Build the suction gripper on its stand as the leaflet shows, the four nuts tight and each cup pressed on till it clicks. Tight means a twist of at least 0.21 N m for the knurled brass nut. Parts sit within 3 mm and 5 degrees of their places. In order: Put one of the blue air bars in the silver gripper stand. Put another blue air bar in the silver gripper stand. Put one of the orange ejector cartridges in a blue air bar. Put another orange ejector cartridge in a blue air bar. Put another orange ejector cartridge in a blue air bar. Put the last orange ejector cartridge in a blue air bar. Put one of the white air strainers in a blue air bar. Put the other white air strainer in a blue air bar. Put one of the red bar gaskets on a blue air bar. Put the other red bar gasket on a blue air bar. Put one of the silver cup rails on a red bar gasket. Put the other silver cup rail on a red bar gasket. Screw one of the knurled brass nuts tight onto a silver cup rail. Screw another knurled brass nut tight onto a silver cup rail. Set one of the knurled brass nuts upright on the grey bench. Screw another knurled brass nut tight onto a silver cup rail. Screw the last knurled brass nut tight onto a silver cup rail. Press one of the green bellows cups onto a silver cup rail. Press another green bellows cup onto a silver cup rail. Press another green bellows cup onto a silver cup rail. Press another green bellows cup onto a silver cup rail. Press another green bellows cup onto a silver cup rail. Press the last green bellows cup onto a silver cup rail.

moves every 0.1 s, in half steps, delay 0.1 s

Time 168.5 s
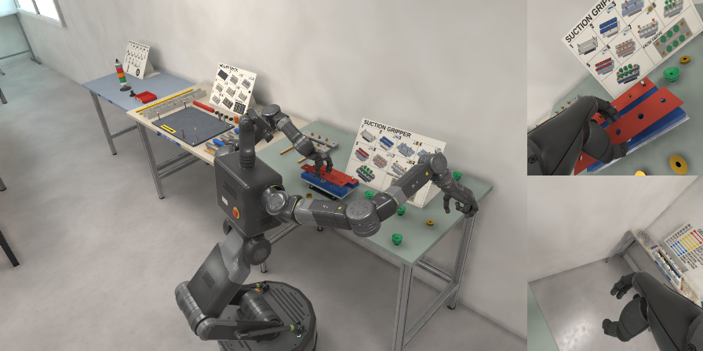C533 R647747541500600500593500462046t515516624i523577625m506578626r490540566l478539560e558720512 L543775659500600500425500434041t516482625i524426626m507427626r490459560l478460555e490723714

L497500503
L496502501
L498506499
L498508499
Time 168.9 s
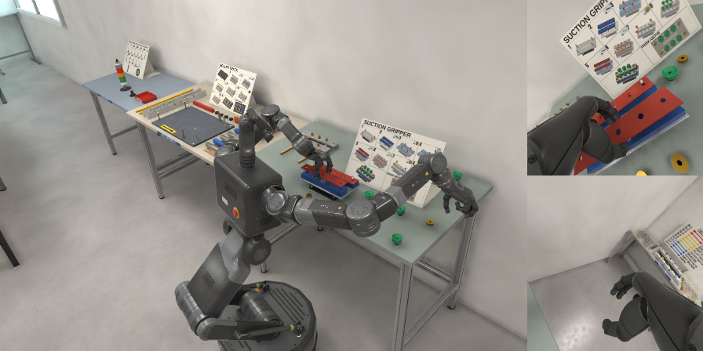C533 R647747541500600500593500462046t515516624i523577625m506578626r490540566l478539560e558720512 L543775659500600500423499436041t516482625i524426626m507427626r490459560l478460555e489723715

L498510500
L496508501
L496504501
hold
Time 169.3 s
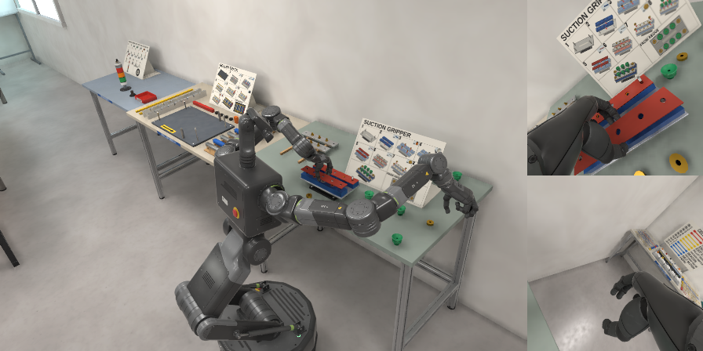C533 R648747541500600500593500462046t515516624i523577625m506578626r490540566l478539560e558720512 L543778659500600499423499436041t516482625i524426626m507427626r490459560l478460555e490724715

hold
L498498500
L498500500
hold
L499504502
L498506500
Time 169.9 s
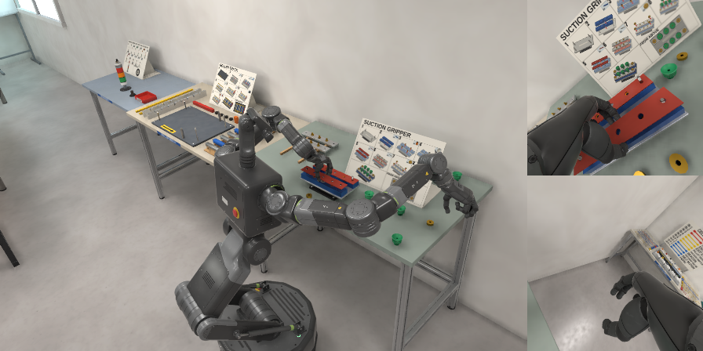C533 R647747541500600500593500462046t515516624i523577625m506578626r490540566l478539560e558720512 L543778659500600500423499436041t516482625i524426626m507427626r490459560l478460555e490725715

L496510501
L496510501
L496510501
L498510500
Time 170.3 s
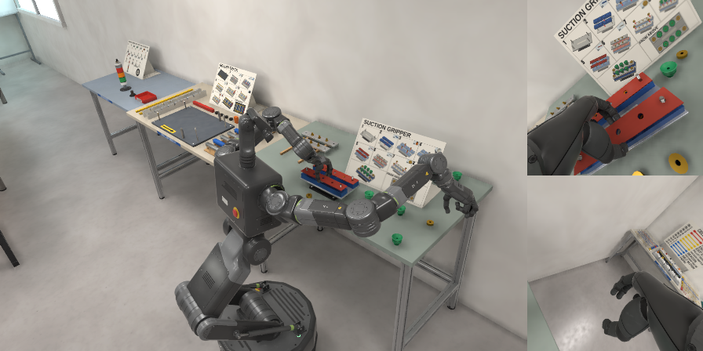C533 R647747541500600500593500462046t515516624i523577625m506578626r490540566l478539560e558720512 L543780659499600500423499436041t516482625i524426626m507427626r490459560l478460555e490726715

L498510500t499495499
L498506500
L498504500
L498500500
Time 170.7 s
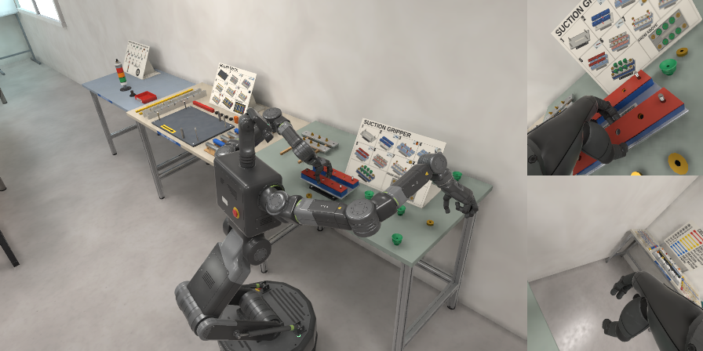C533 R647747541500600500593500462046t515516624i523577625m506578626r490540566l478539560e558720512 L543782659499600500423499436041t515482625i524426626m507427626r490459560l478460555e490727715

hold
hold
L496496501t500497500m500501500
L496492501t500499500i500501500
L498490500t500501500i500499500m500499500
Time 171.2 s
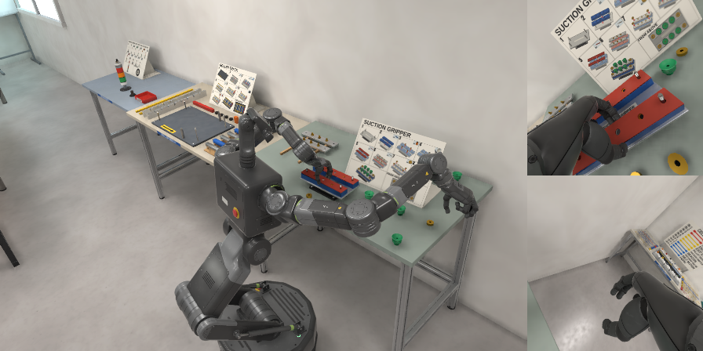C533 R647747541500600500593500462046t515516624i523577625m506578626r490540566l478539560e558720512 L543783659500600500423499436041t515483625i524426626m507427626r490459560l478460555e490728715

L498488500t500501500i500498500m500499500
L498486500t500502500i500497500m500498500
L496478501t500503500i500497500m500497500
L497456503t500505500i500494500m500493500r500500501l500500501e495474497
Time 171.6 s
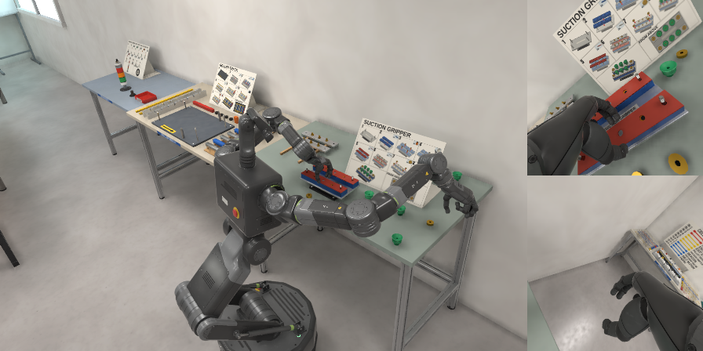C533 R647747541500600500593500463046t515516624i523577625m506578626r490540566l478539560e558720512 L543780659500600500423499436045t515484625i524424626m507425626r490459560l478460555e490727715

L498436511t500503500r500500502l500501502e486464503
L501430545i500497500l501502503e462466521
L503440583r500500502l501501503e436480544
L505468616r500500502e422502554
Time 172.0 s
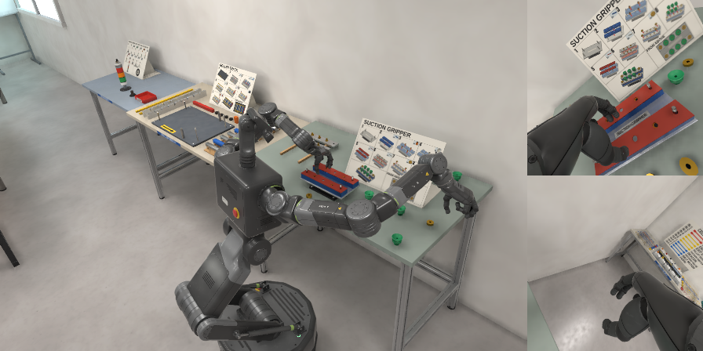C533 R648747540500600500593500462046t515516624i523577625m506578626r490540566l478539560e558720512 L544768665500600500423500436054t515488625i524419626m507419626r490459562l479461557e486721717

L507500632r500500502e418520554
L508516638500498500500m500501500r500500502l500500501
L508520636l500500501
L507520634r500501501
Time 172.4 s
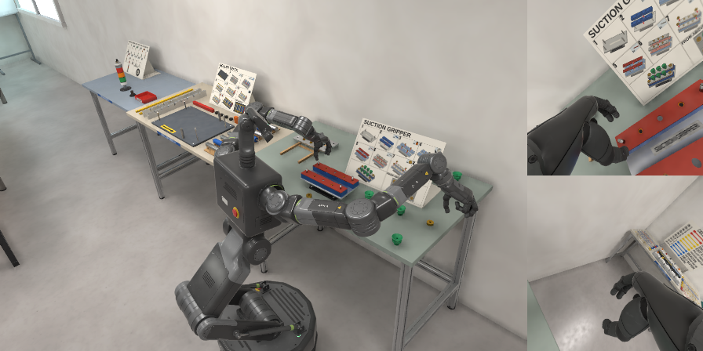C533 R647747541500600500593500463046t515516624i523577625m506578626r490540566l478539560e558720512 L546768692499600499424499435054t515488625i524419626m507419626r490459565l479461559e469723728

L505520634r500501501
L506522636502498500500e449520518
L505520634
L508520636
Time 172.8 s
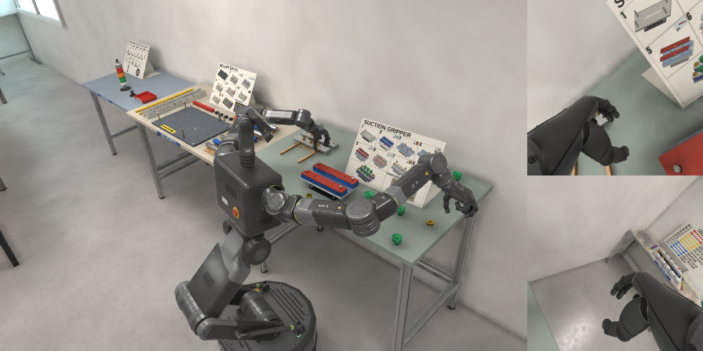C533 R647747541500600500593500463046t515516624i523577625m506578626r490540566l478539560e558720512 L548773720499600499424499435054t515488625i524419626m507419626r490460566l478461559e456729734

L508520636500498498500
L508520636
L508520636501498498500e500512500
L508520636e518512498
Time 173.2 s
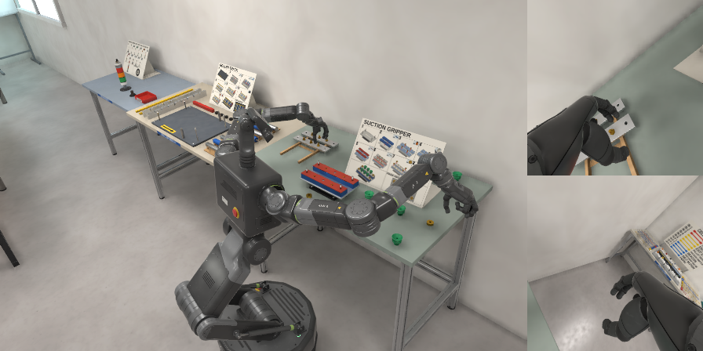C533 R647747541500600500593500462046t515516624i523577625m506578626r490540566l478539560e558720512 L550777748499600499424498434054t515488625i524419626m507419626r490460566l478461559e452734735

L509518632e532512495
L508520619e539516491
L508518603e544514487
L506522575
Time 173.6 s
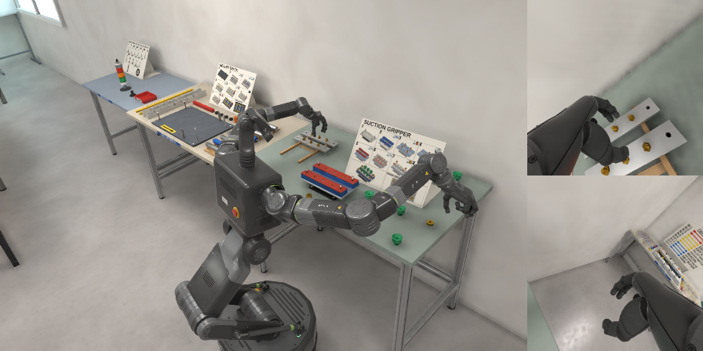C533 R647747541500600500593500462046t515516624i523577625m506578626r490540566l478539560e558720512 L551782775499600499425499434054t515488625i524419626m507419626r490460566l478461559e457736734

L503524549
L504518524
L502514508
L500508500
